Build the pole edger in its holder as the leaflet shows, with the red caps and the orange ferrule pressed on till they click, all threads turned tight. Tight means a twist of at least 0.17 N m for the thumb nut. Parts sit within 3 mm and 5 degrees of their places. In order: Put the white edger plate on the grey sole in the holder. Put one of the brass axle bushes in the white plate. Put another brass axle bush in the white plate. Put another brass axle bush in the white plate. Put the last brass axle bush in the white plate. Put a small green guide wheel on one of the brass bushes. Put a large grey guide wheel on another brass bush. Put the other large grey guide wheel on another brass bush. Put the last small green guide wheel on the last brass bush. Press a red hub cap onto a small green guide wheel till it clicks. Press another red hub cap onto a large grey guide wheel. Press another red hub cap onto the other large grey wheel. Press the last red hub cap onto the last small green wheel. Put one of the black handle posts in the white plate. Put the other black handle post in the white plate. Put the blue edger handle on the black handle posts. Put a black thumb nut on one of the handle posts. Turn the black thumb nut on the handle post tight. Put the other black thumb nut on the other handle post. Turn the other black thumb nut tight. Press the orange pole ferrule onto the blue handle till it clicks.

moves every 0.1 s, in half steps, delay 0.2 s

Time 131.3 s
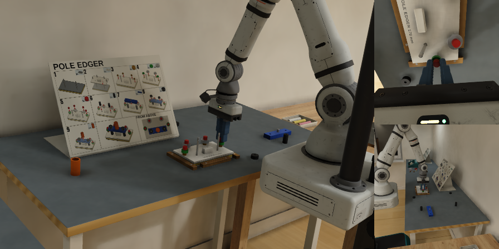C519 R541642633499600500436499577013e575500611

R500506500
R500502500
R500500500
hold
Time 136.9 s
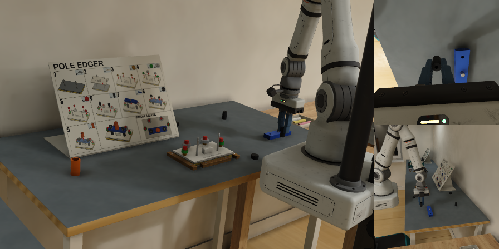C519 R597641664500600501436500577016e606499629

R415476443
R415478440
R415476440
R413476439
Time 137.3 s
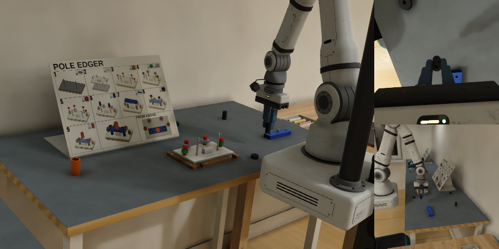C519 R580635653501600501436500577016e600495617

R413476439
R414478441
R414478441
R414478441
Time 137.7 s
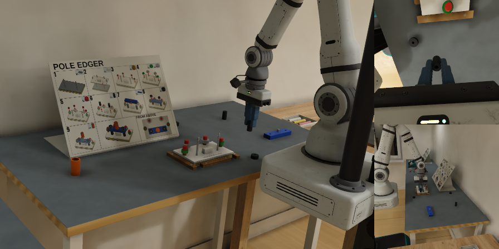C519 R562630640501600501436500577016e596493607

R415478443
R426486449
R440496458
R460504473
